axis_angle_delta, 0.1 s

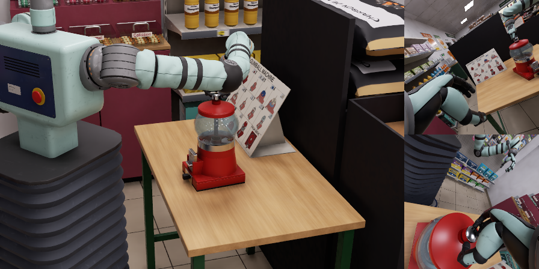R 522 -224 304, 2 -13 -99, -13 98 -14, 21, tips 14 16 90, 14 62 91, 6 36 62. L 404 335 372, 11 -34 -93, -88 41 -25, 44, tips 12 -11 105, 18 -67 105, 3 -68 105. Base. Camera -1063 -1230 1037, 75 51 -42, 56 -83 0

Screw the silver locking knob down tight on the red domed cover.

right position: 0.0 0.1 -0.1; rotation: -0.02 0.00 1.00 26.5; thumb: 0.0 0.0 0.0; index: -0.1 0.0 0.0; middle: 0.0 0.0 0.0
left position: 0.0 0.0 0.0; gripper: 4.4; thumb: 0.0 0.0 0.0; index: 0.0 0.0 0.0; middle: 0.0 0.0 0.0
base: 0.0 0.0 0.0
